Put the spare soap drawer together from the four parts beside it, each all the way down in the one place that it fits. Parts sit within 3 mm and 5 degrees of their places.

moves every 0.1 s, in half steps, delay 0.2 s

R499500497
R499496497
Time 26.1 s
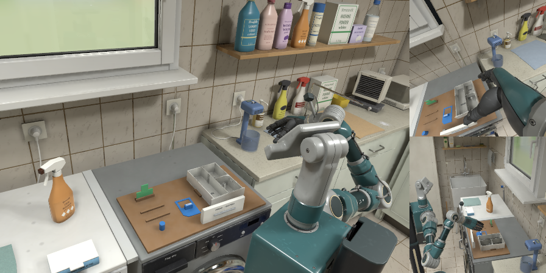C529 R577637512423564493501512599096t515488623i521606624m504606625r487607622l472604602e663667469

R499488497e501492498
R499478497e501482496
R499470497e502472494
R499460497e501464496
R499452497e500456500
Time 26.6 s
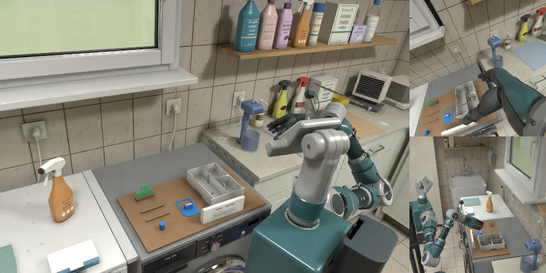C529 R577634512423564493501512599096t515488623i521606624m504606625r487607622l472604602e663664469

R499446497e499454504
R499450497e499456504
R499458497e500464500
R499464497e501468498
R499466497e501470496
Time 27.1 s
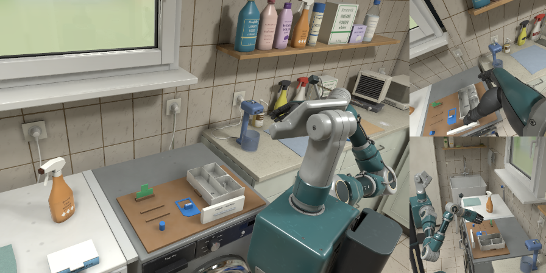C529 R577621512424564493501512599096t515488623i521606624m504606625r487607622l472604602e662652470

R497466497e501470496
R497464497e501468496
R499462497e501466496
R499462497e501466496
R499460497e501464498
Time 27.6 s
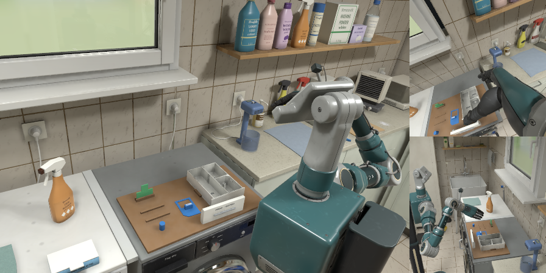C529 R577612512423564493501512599096t515488623i521606624m504606625r487607622l472604602e662643470

R499462497e501466496
R499462497e501466496
R499462497e501466496
R499460497e501464498
R499462497e501466496
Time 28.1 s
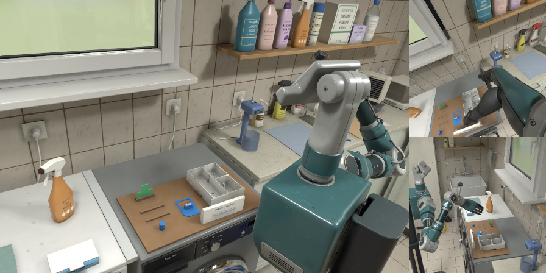C529 R577602512423564493501512599096t515488623i521606624m504606625r487607622l472604602e662632470

R497460497e501464498
R497460497e501464496
R499458497e501462496
R499458497e501462496
R499458497e501462496
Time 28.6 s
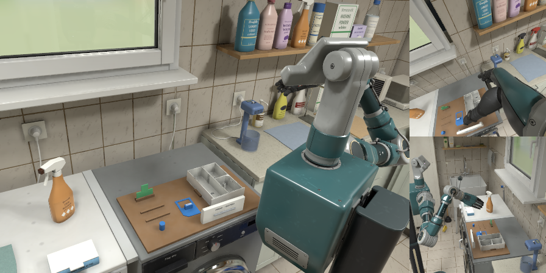C529 R577591512423564493501512599096t515488623i521606624m504606625r487607622l472604602e662622470

R499464497e503466493
R500474496e504472489
R500484496e504484491
hold
hold
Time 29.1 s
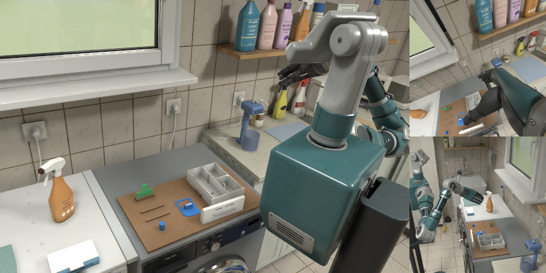C529 R577582512424564493501512599096t515488623i521606624m504606625r487607622l472604602e663612469

hold
hold
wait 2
Ri499500500m500490500r500497501
Ri497500500m500466493r500476499l501488505
Ri495500500m501446471r501442481l505457504
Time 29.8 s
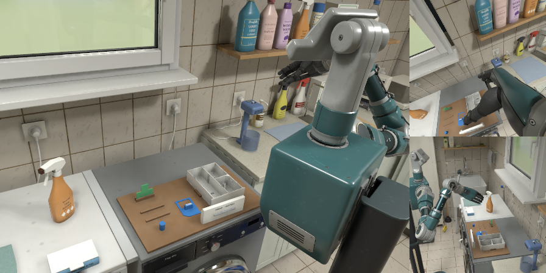C529 R577582512423564493501512599096t515488623i521606624m504606625r487607622l472604602e663611468

Ri495500500m502452457r502441455l507438480
Rm501475463r503464451l505452456
Rl503480459
Rm501498493
Rm501500495r500500497l500501492
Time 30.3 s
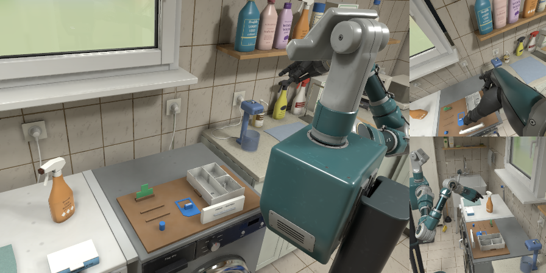C529 R577582512423564493501512599072t515488623i515605624m505545584r490540581l478540584e663611468

Rm500500496r500500498
R497500497t500505502i500490502r500501496
R495502496t500510502i500484502
R495502496t500511501i500485501
Rt500512500i500489500
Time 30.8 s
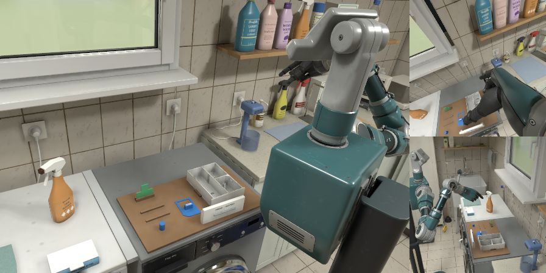C529 R577582512423564493501512599069t515489623i515603624m506544575r490539568l478539560e663611469

Rt500510500i500489500
Rt500511500i500489500
Rt500511500i500496500
Rt500510500i500496500
Rt500501500i500495500
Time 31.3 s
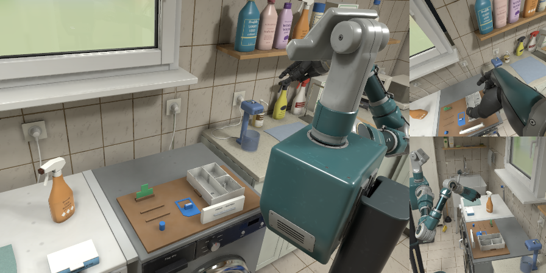C529 R577582512423564493501512599043t515505625i515582626m506544575r490540566l478539560e663611468

R498498495t501512498i502481496m500500498r500500498l501501498
Rt500502500i500499500m501500500r499500500l500500499
Rt500503500i500501500r500500501
Rt499498500i499509501m500500501r500500501l500500501
hold
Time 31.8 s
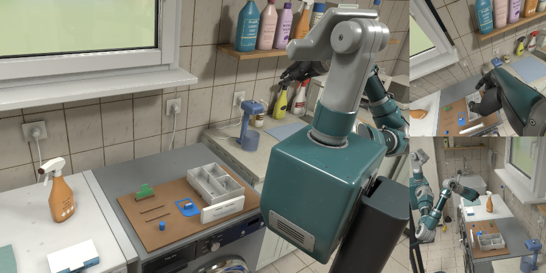C529 R577582511423564493501512599020t516520624i516567624m506543573r490540565l479539559e663611468

hold
R497500497
R494504500501498498500
R490510503504496495500
R487516506505494491500
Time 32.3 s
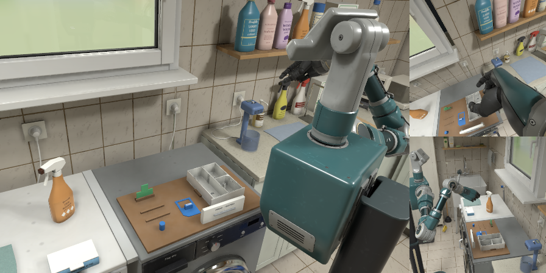C529 R576582511424564493501512599026t515518624i515576625m506543574r490540566l478539560e663611469

R483522506506492490500e496506505
R479528509507490488500e493508508
R476534512509488486500e490506509
R472542513511486483500e495504507
R470548512513484482500e493504506
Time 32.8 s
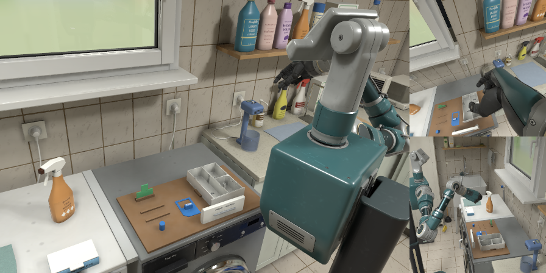C529 R573589514430571491494507600026t515518624i515576625m506543574r490540566l478539560e662611470

R468554511515480478500e493502508
R468560511516478476500e489504511
R468566511517476472500e489504513
R467572509520474471500e489504513
R469578508520472471500e490508509
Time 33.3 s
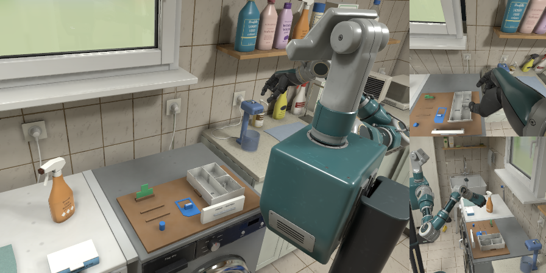C529 R565604518448585490477497597026t515518624i515576625m506543574r490540566l478539560e660611473

R474584505518472470500e491510507
R481588505517472472500e490514505
R489594506516476474500e493530497
R495600507510480478500e488548491
R496608505504484484500e485564484
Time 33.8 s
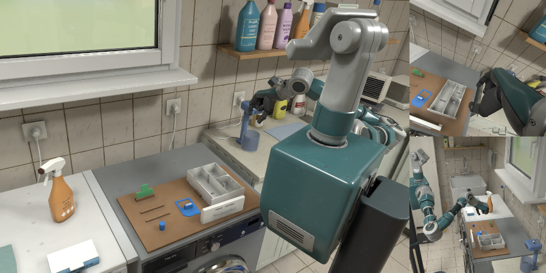C529 R559627521475597495450492586027t515518624i515576625m506543574r490540566l478539560e656611477

R489614500500490489500e478580479
R478620491497492492500e467594474
R459622478495490496500e453602471
R439618464495488496500e442600472
R421608450495482496500e430590475
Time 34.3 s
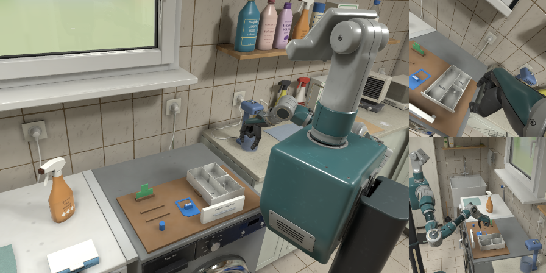C529 R555658522487599493439498579027t515518624i515576625m506543574r490540566l478539560e651629473

R406596438500476496500e424580480
R397582428504472495500e421568483
R391564422506468496500e418556486
R390548419510466497500e418546490
R391538415513464499500e420538491
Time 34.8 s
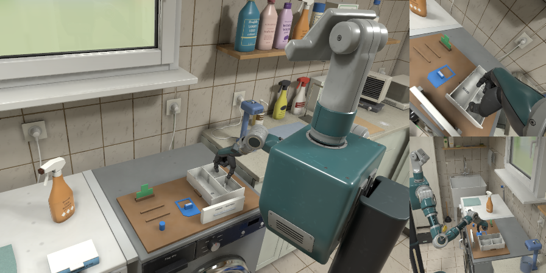C529 R534682509493599490426501567027t515518624i515576625m506543574r490540566l478539560e631652468

R396526415515464499500
R399514416515464499500
R407506419517466500500
R416500423519468501500
R427494429519472501500
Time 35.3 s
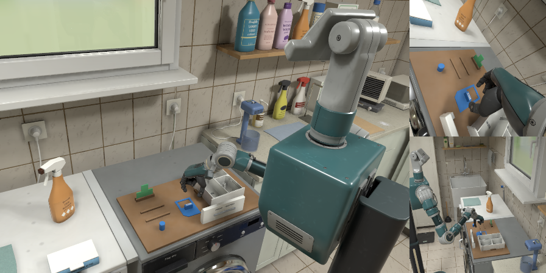C529 R502691485497600502407497536027t515518624i515576625m506543574r490540566l478539560e608662466

R437490435516474502500e449502500
R447490443514478503500e456498502
R458492454512482502500
R467492464510486502500
R477492472508490501500
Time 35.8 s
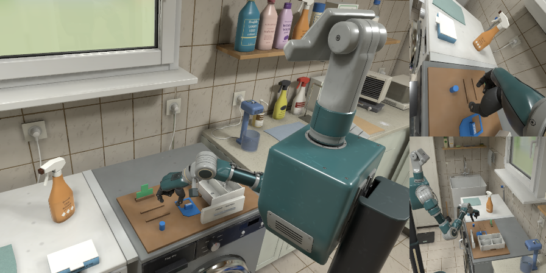C529 R484689469494598517401492512027t515518624i515576625m506543574r490540566l478539560e592664464

R487494482506494502500
R495498490502496501500
hold
hold
hold
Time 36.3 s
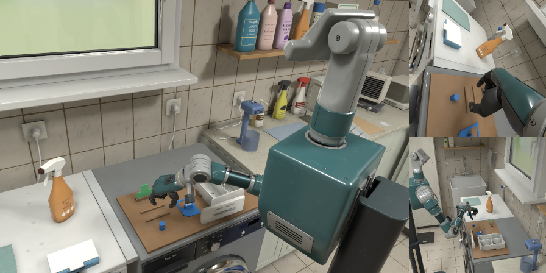C529 R479688464492597522401491504027t515518624i515576625m506543574r490540566l478539560e587664463

hold
R501500496
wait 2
R500512496t500501500i500499500
R501526492t500505500i500496500
R502546490
R501562492499500502500i500496500
R500572496t500503500i500497500
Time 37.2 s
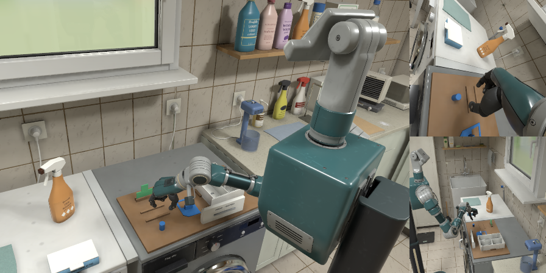C529 R480691464492597521401491504024t515520624i515575625m506543574r490540566l478539560e588665462

R501570498t501515497i501485497m500500498r500500498l500500498
R501554498t500501500i500499500m500501500r500500499l501500500
R501536496t501511497i501489497m500500499r500500498l501500499
R501516496t499492502i499507502m500500501r500500501l500500501
hold
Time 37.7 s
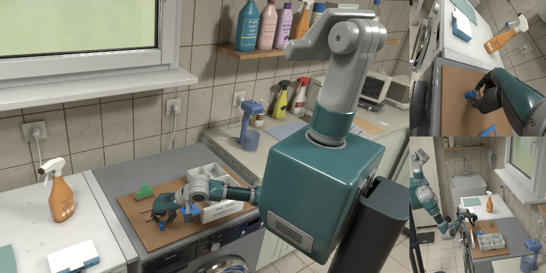C529 R479708463492597521401490505008t516531623i516564624m506544573r490540565l479539559e590667458

R501502498t499491502i499507502
Rt500497500i500502500
Rt500505500i500496500
R499496497497500501500t501508500i500493500
R498494499497498501500t500506500i500494500
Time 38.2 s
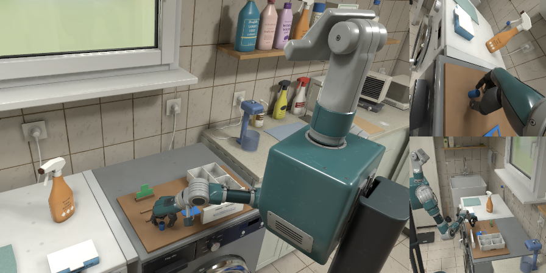C529 R479710463491597521401490505020t514523625i515571626m506544574r490540566l478539560e591668457

Rt500505500i500493500
R501498498t500504500i501493500
Rt500501499i500497499
Rt501506498i501494498m500500499r500500499l501500499
Rt501511496i501490496m500500497r500500497l501500497
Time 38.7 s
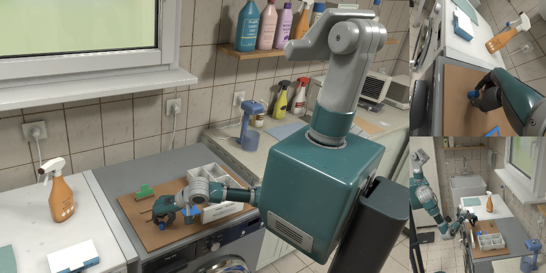C529 R479710463491598519401490504008t515530625i515563626m506544574r490540566l478539560e591667458

Rt501513496i502489496
Rt501512497m500500497r500500497l501500497
Ri502489497m500500497r500500497
Rm500500497r500500497l500500498
Rm500500497r500500497l500500498
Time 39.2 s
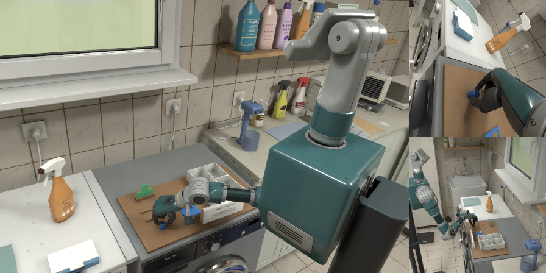C529 R479710463491598519401490504007t515531624i516561625m506544571r490540563l479539556e591667458

R499496497
R501488498m500500497r500501497l500501498
R503474499
R510458508m500500497l500501498
R519444518
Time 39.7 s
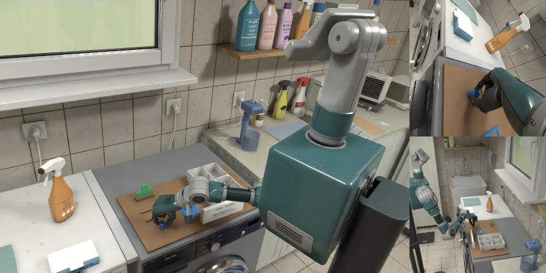C529 R479709463491598519401490504007t515531624i516562626m507544567r490540559l479540553e591667458

R535444537m500501498r500501499l500501499
R552450554
R565462566
R572472570r499501499
R572482575
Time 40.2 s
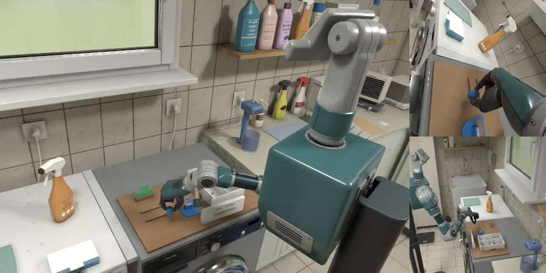C529 R485697470490598520401489504007t515531624i516562626m507545563r490541557l478541551e598663466

R572490575
R574496575501502498500
R574498575
R574498575
R574498575
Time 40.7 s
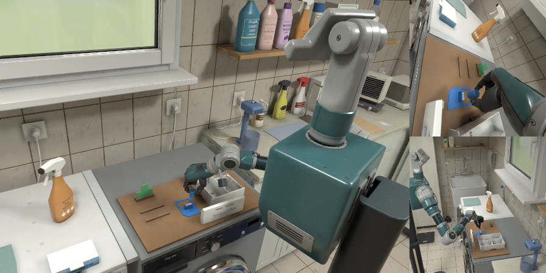C529 R507692492491598520401490504007t515531624i516562626m507545563r490542556l478541551e617652477

R572498575
R572502575502500501500
R573506573
R570508570
R556516556
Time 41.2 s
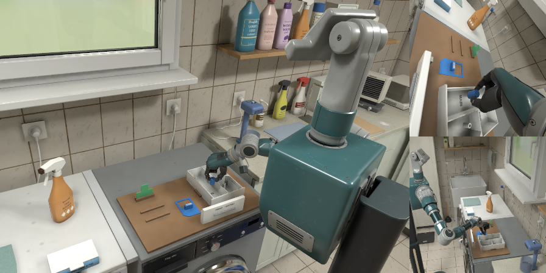C529 R527692513491597521401490504007t515531624i516562626m507545563r490542556l478541551e634635483

R541528539
R523530519
R507526503
R500516496
hold
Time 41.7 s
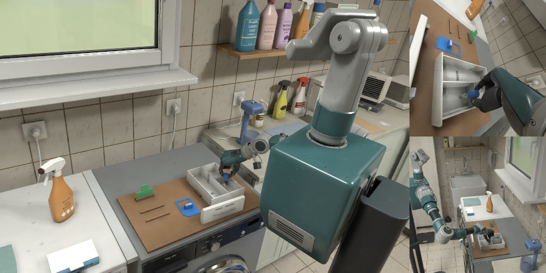C529 R540698527491597521401490504007t515531624i516562626m507545563r490542556l478541551e639627485

hold
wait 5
R497498497
R495498496
R495500496
R497502497500498500500
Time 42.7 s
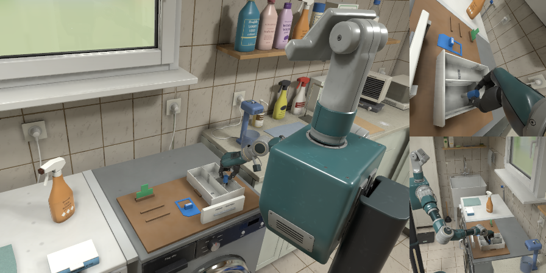C529 R540700527491597521401490504007t515531624i516562626m507545563r490542556l478541551e638629484

R499506497
R501508496
R500510496
R500510496
R500510496
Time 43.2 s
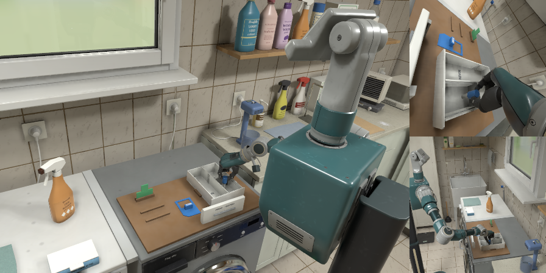C529 R539702527491597521401490503007t515531624i516562626m507545563r490542556l478541551e637630484

R501510496
R501510496
R499510497
R500510496
R500510496
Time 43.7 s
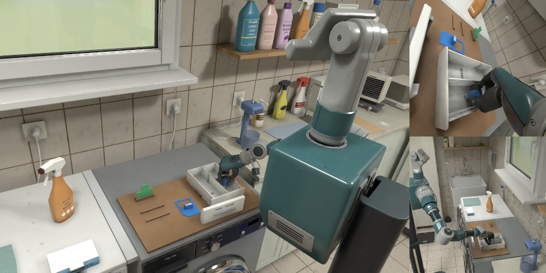C529 R539705527491597521401490503007t515531624i516562626m507545563r490542556l478541551e637632483

R500510496
R500510496
R501508496
R501508496
R500508496
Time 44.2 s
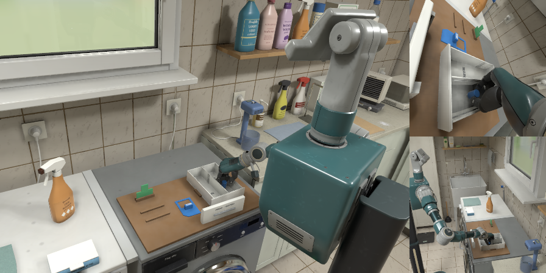C529 R539708527491597521401490504007t515531624i516562626m507545563r490542556l478541551e636633483

hold
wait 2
Rt501505499i501494498
R500496496t500499500i500499500
Ri500501500
R501494496t500499500i500502500
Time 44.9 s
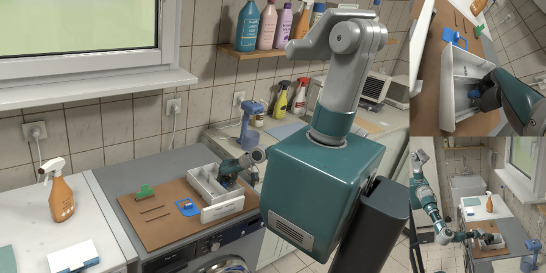C529 R539710527491597521401490504007t515531624i516562626m507545563r490542556l478541551e635634483

R501484496t500498500i500502500
R499472497t500497500i500502500
R497456497t500497500i500503500m500500501r500500501l500500501
R496446494m500498504r500500503
R488454487496498500500m500500506r500499504l501498505
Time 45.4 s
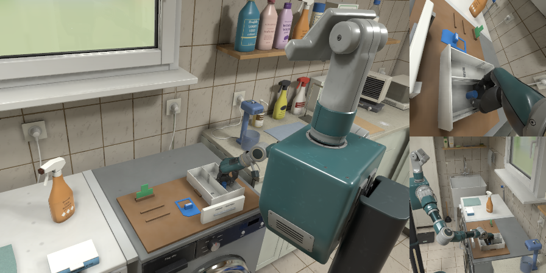C529 R539707527491597521401490504012t515528624i516565626m507545563r490542556l478541551e636633483

R475470475490494498500m500500506r500498507l500499503
R460482463484486498500i499500499m500500506r500499505l501497504
R449488455476478495500m500499504r500500504l501498503
R436492443471470493500m500499503r500500502l501499503
R424494435465466491500r500500502
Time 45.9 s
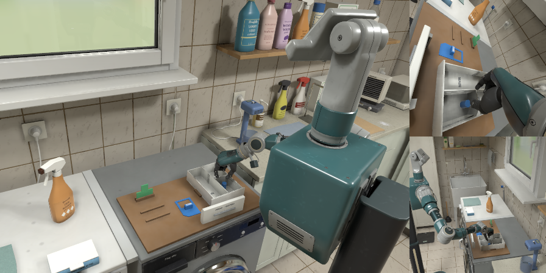C529 R535697523491598516400491501015t515527624i516568626m507544570r490540562l478540555e635630486

R418498428464464488500m499500501
R416500427465464486500l500501501
R423506432468466483500m500501501e377520508
R431514439472470483500
R448520452478476485500
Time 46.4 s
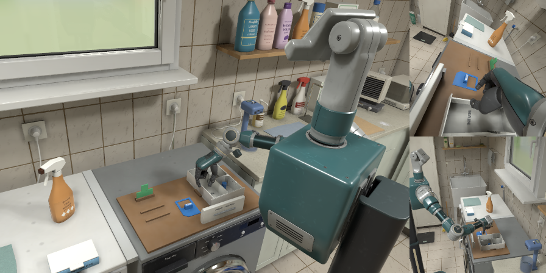C529 R514696504501598482405495470014t515526624i515568625m506543574r490540566l479539559e610640489

R464524465485482490500
R480524479493492495500
R492522488
R498514493500500500500
hold
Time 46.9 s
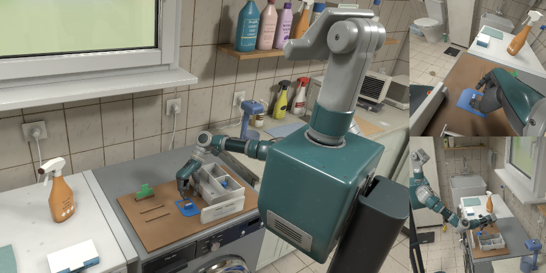C529 R502702493517592466413498452014t515526624i515568625m507544574r490540566l478539559e586643488

hold
hold
R501502498t500493500i500506500
R500506500t500491500i500509500
R500508500t500492500
R500510500502500501500
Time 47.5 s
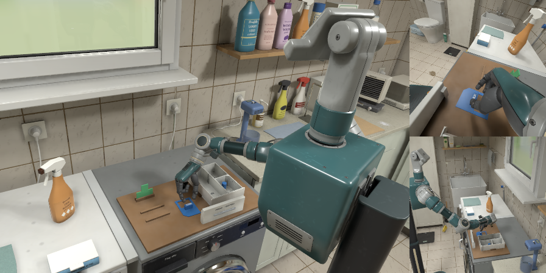C529 R501704492517592466413498452017t515525624i515569625m507544574r490540566l478539559e585644487

R499522497
R500532496
R501530496
R501522498
hold
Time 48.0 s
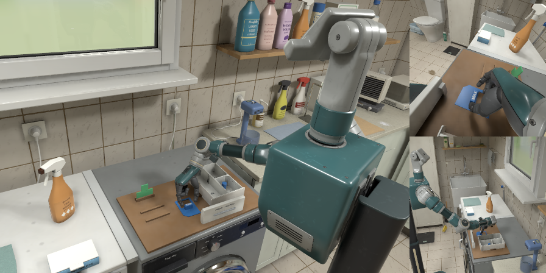C529 R501709493517593466413498451028t515517624i515577625m507544574r490540566l478539559e583645486

R501502496
R501498496
hold
Rt500504500i500498500
Rt500506500i500496500
